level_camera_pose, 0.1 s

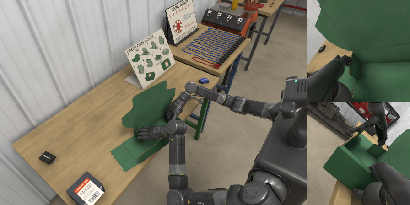R 123 972 821, -13 99 -7, -73 -15 -67, 3, tips 17 46 123, 21 64 124, 4 64 124, -12 64 121, -27 65 109. L 3 931 661, -2 98 17, 96 7 -28, 96, tips 15 35 107, 21 -130 107, 5 -130 108, -13 -131 104, -30 -124 84. Base. Camera 1796, 0 71 71, 100 0 0
R531743455487599493427485433003t500500500i500500500m500500500r500500500l500500500 L501733415498598517596507472096t500500500i500500500m500500500r500500500l500500500 B500500500

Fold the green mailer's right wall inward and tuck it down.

R530743455494600500425496434000t504534479i500483494m500493497r500496499l500499500 L501734415500599516596505472096t500501499i500500501m499507503r500501501l500499499
